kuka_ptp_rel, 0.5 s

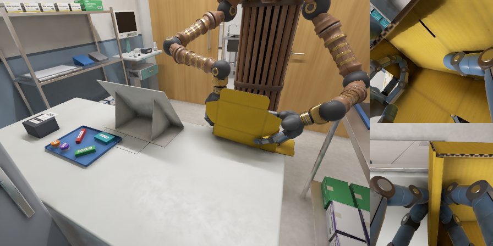R joints 35 69 -99 99 68 -85 20, 648 -91 42, 0 0 -100, 69 72 0, 11, tips 0 -16 172, 14 4 171, 3 14 171, -12 -5 170. L joints 64 42 -87 92 94 -68 -70, 658 114 48, 7 -83 -56, -5 55 -83, 114, tips 0 37 179, 95 -1 177, 0 -97 179, -63 -5 180. Torso joints 375. Base. Camera 1441 142 549, -76 -40 -52, -45 89 -4

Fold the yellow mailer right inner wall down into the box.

R: PTP_REL {A1 0.20, A2 0.22, A3 0.36, A4 0.72, A5 0.22, A6 -0.49, A7 0.54}
R: GRIP(13.1)
R: SET_thumb({thumb_x 0.0, thumb_y -6.9, thumb_z 3.2})
R: SET_index({index_x 7.5, index_y -0.2, index_z 4.5})
R: SET_middle({middle_x 0.0, middle_y 7.9, middle_z 4.8})
R: SET_ring({ring_x -7.5, ring_y -0.2, ring_z 4.9})
L: PTP_REL {A1 0.06, A2 -0.05, A3 -0.02, A4 0.10, A5 -0.09, A6 -0.01, A7 0.05}
L: GRIP(111.8)
L: SET_thumb({thumb_x 0.0, thumb_y -3.2, thumb_z 1.4})
L: SET_index({index_x -11.4, index_y 3.3, index_z 2.6})
L: SET_ring({ring_x -6.4, ring_y 6.1, ring_z -0.2})
SET_base({forward 0.0, left 0.0, turn_left 0.05})
